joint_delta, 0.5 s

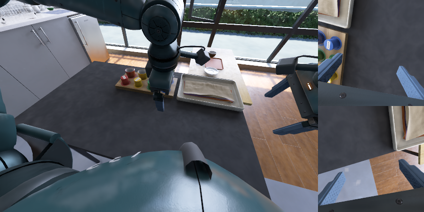R joints 98 67 -73 130 95 -100 -27, 370 -252 939, 24 0 -97, 97 0 24, 108. L joints 129 28 -106 121 106 -75 -3, 372 67 938, 25 0 -97, -97 1 -25, 110. Torso joints 252. Base. Head 14 49. Camera 105 19 1177, 64 16 -75, 25 -97 0

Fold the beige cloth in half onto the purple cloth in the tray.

done
